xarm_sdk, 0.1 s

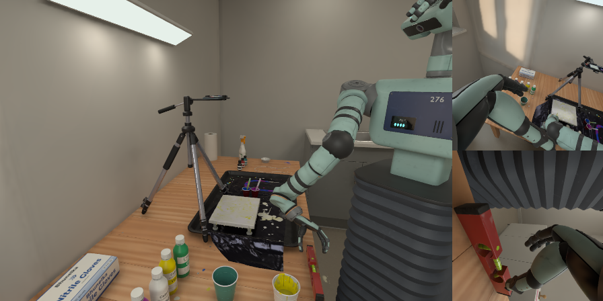R 346 -122 87, 39 53 -75, -72 68 10, 62, tips 13 2 105, 18 76 106, 4 77 105. L 317 64 783, -29 -71 -64, -95 14 27, 81, tips 13 10 103, 18 -89 104, 3 -89 105. Camera 947 302 637, -50 -82 -27, -86 52 -1
right.set_servo_cartesian([345.6, -122.4, 87.3, 172.6, 40.6, -138.1])
right.set_gripper_position(650)
right.move_thumb(12.7, 2.3, 104.7)
right.move_index(17.5, 76.4, 105.9)
right.move_middle(3.5, 76.7, 105.4)
left.set_servo_cartesian([316.9, 63.8, 783.3, 157.4, -46.2, -81.8])
left.set_gripper_position(850)
left.move_thumb(12.7, 10.3, 103.3)
left.move_index(17.8, -89.0, 104.3)
left.move_middle(3.4, -89.5, 105.3)

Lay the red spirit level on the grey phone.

right.set_servo_cartesian([345.4, -120.9, 84.1, 172.6, 40.6, -138.1])
right.set_gripper_position(645)
right.move_thumb(13.0, 2.3, 105.0)
right.move_index(17.5, 76.8, 106.0)
right.move_middle(3.5, 75.2, 105.4)
left.set_servo_cartesian([317.0, 63.8, 783.3, 157.5, -46.2, -81.9])
